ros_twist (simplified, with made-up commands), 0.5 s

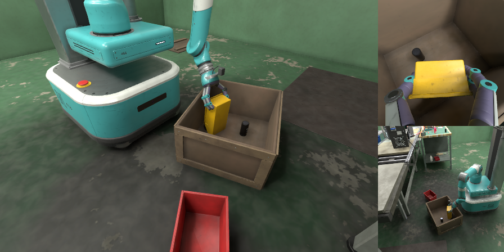R 414 180 151, 62 -16 -77, -20 -98 4, 74, tips 0 -46 122, 10 43 123, -10 43 123. Camera 734 -357 540, -51 58 -63, 75 66 0

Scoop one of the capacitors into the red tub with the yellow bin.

twist: {linear: {x: -0.027, y: 0.019, z: -0.002}, angular: {x: 0.01, y: 0.01, z: 0.53}}
gripper: {position: 0.059}
thumb: {thumb_x: 0.000, thumb_y: 0.000, thumb_z: 0.000}
index: {index_x: 0.000, index_y: 0.000, index_z: 0.000}
middle: {middle_x: 0.000, middle_y: 0.000, middle_z: 0.000}
